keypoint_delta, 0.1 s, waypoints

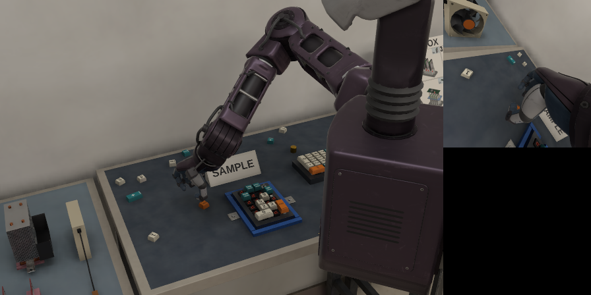R -96 696 941, 0 100 -1, -69 1 72, 19, tips 14 17 90, 14 62 91, 5 36 62, -8 33 55, -18 33 50. Base. Camera 758, -2 52 85, 100 4 0

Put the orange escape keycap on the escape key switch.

R530545538494501504491497513t500500500i500500500m500500499r500500499l500499500 B500500500
